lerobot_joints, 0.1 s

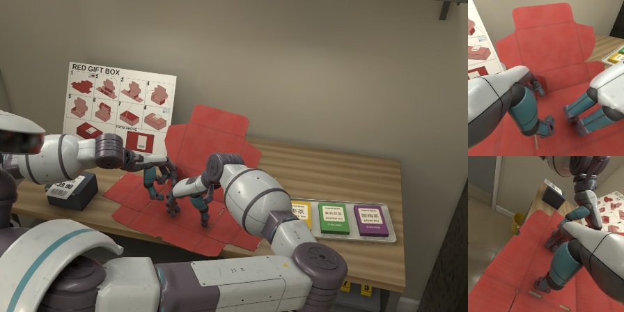R joints 95 44 -80 103 96 -57 -41, 661 -45 22, 4 1 -100, -3 100 1, 85, tips 21 6 153, 31 111 154, 6 110 154. L joints 75 47 -60 115 40 -61 74, 718 72 35, 2 -43 -90, -100 -5 0, 37, tips 23 -18 143, 23 -96 145, 9 -55 93. Torso joints 444. Base. Camera -255 -677 1057, 72 38 -59, 48 -88 2
{"right_j1.pos": 95.3, "right_j2.pos": 43.7, "right_j3.pos": -80.2, "right_j4.pos": 102.7, "right_j5.pos": 96.0, "right_j6.pos": -57.1, "right_j7.pos": -41.4, "right_grip.pos": 71, "right_thumb_x.pos": 21.3, "right_thumb_y.pos": 5.6, "right_thumb_z.pos": 152.7, "right_index_x.pos": 31.2, "right_index_y.pos": 110.9, "right_index_z.pos": 154.4, "right_middle_x.pos": 5.6, "right_middle_y.pos": 110.2, "right_middle_z.pos": 154.0, "left_j1.pos": 74.7, "left_j2.pos": 46.8, "left_j3.pos": -59.8, "left_j4.pos": 114.7, "left_j5.pos": 40.1, "left_j6.pos": -61.3, "left_j7.pos": 74.2, "left_grip.pos": 31, "left_thumb_x.pos": 22.6, "left_thumb_y.pos": -17.8, "left_thumb_z.pos": 143.1, "left_index_x.pos": 22.5, "left_index_y.pos": -96.4, "left_index_z.pos": 144.9, "left_middle_x.pos": 8.8, "left_middle_y.pos": -54.7, "left_middle_z.pos": 93.3, "t1.pos": 444.0, "forward.pos": 0.0, "left.pos": 0.0, "turn_left.pos": 0.0}

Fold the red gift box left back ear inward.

{"right_j1.pos": 94.5, "right_j2.pos": 43.6, "right_j3.pos": -80.8, "right_j4.pos": 102.3, "right_j5.pos": 94.9, "right_j6.pos": -56.3, "right_j7.pos": -41.8, "right_grip.pos": 70, "right_thumb_x.pos": 21.0, "right_thumb_y.pos": 7.0, "right_thumb_z.pos": 153.5, "right_index_x.pos": 29.8, "right_index_y.pos": 109.4, "right_index_z.pos": 154.4, "right_middle_x.pos": 5.7, "right_middle_y.pos": 110.1, "right_middle_z.pos": 154.1, "left_j1.pos": 76.2, "left_j2.pos": 47.4, "left_j3.pos": -60.9, "left_j4.pos": 117.9, "left_j5.pos": 38.6, "left_j6.pos": -66.7, "left_j7.pos": 74.8, "left_grip.pos": 32, "left_thumb_x.pos": 22.4, "left_thumb_y.pos": -18.0, "left_thumb_z.pos": 143.3, "left_index_x.pos": 22.2, "left_index_y.pos": -97.1, "left_index_z.pos": 145.0, "left_middle_x.pos": 8.8, "left_middle_y.pos": -54.6, "left_middle_z.pos": 93.2, "t1.pos": 442.6, "forward.pos": 0.0, "left.pos": 0.0, "turn_left.pos": 0.0}
